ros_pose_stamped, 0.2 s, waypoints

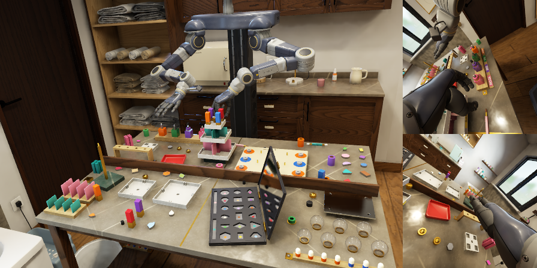R 558 -91 167, 31 -4 -95, 95 -7 31, 30, tips 55 104 75, 27 143 97, 4 153 102, -18 142 101, -40 123 85. L 406 115 160, 5 -6 -100, -46 89 -7, 32, tips 15 -23 125, 24 -71 126, 6 -71 125, -10 -40 66, -22 -39 59. Base. Camera 1787 873 752, -77 -50 -40, -51 86 -9
right_pose: {position: {x: 0.5580, y: -0.0907, z: 0.1668}, orientation: {x: 0.723, y: 0.672, z: 0.103, w: 0.121}}
right_gripper: {position: 0.0296}
right_thumb: {thumb_x: 0.0554, thumb_y: 0.1036, thumb_z: 0.0745}
right_index: {index_x: 0.0271, index_y: 0.1431, index_z: 0.0965}
right_middle: {middle_x: 0.0041, middle_y: 0.1533, middle_z: 0.1017}
right_ring: {ring_x: -0.0175, ring_y: 0.1418, ring_z: 0.1015}
right_little: {little_x: -0.0401, little_y: 0.1227, little_z: 0.0854}
left_pose: {position: {x: 0.4061, y: 0.1154, z: 0.1596}, orientation: {x: -0.236, y: 0.971, z: -0.033, w: 0.016}}
left_gripper: {position: 0.0323}
left_thumb: {thumb_x: 0.0146, thumb_y: -0.0235, thumb_z: 0.1248}
left_index: {index_x: 0.0239, index_y: -0.0708, index_z: 0.1256}
left_middle: {middle_x: 0.0063, middle_y: -0.0708, middle_z: 0.1254}
left_ring: {ring_x: -0.0101, ring_y: -0.0404, ring_z: 0.0661}
left_little: {little_x: -0.0216, little_y: -0.0391, little_z: 0.0593}
base: {forward: 0.0000, left: 0.0000, turn_left: 0.000}

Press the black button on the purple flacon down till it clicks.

right_pose: {position: {x: 0.5499, y: -0.0823, z: 0.1198}, orientation: {x: 0.760, y: 0.618, z: 0.121, w: 0.163}}
right_gripper: {position: 0.0297}
right_thumb: {thumb_x: 0.0555, thumb_y: 0.1035, thumb_z: 0.0746}
right_middle: {middle_x: 0.0040, middle_y: 0.1534, middle_z: 0.1016}
right_ring: {ring_x: -0.0182, ring_y: 0.1454, ring_z: 0.0971}
right_little: {little_x: -0.0394, little_y: 0.1229, little_z: 0.0853}
left_pose: {position: {x: 0.4045, y: 0.1671, z: 0.1621}, orientation: {x: -0.273, y: 0.961, z: -0.033, w: 0.016}}
left_gripper: {position: 0.0363}
left_thumb: {thumb_x: 0.0146, thumb_y: -0.0205, thumb_z: 0.1248}
left_index: {index_x: 0.0239, index_y: -0.0728, index_z: 0.1256}
left_middle: {middle_x: 0.0063, middle_y: -0.0728, middle_z: 0.1254}
left_ring: {ring_x: -0.0101, ring_y: -0.0404, ring_z: 0.0662}
left_little: {little_x: -0.0214, little_y: -0.0391, little_z: 0.0593}
base: {forward: 0.0001, left: 0.0000, turn_left: 0.000}
